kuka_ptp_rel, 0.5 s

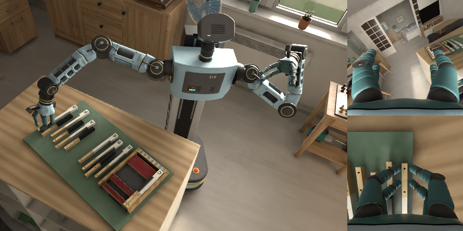R joints 53 117 -82 73 -65 50 -93, 234 -777 41, 26 -25 -93, -69 -72 0, 16, tips 19 -16 131, 19 16 131, -19 17 131, -19 -16 131. L joints 43 49 50 140 -69 97 -92, 279 256 440, 74 -67 -8, -63 -65 -42, 112, tips 19 66 131, 19 -66 131, -19 -66 131, -19 66 131. Torso joints 657. Base. Camera 1109 -341 1184, -63 14 -76, 8 99 12

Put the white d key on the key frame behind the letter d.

R: PTP_REL {A1 -0.21, A2 -0.17, A3 -0.26, A4 -0.07, A5 0.05, A6 -0.35, A7 0.50}
R: GRIP(15.9)
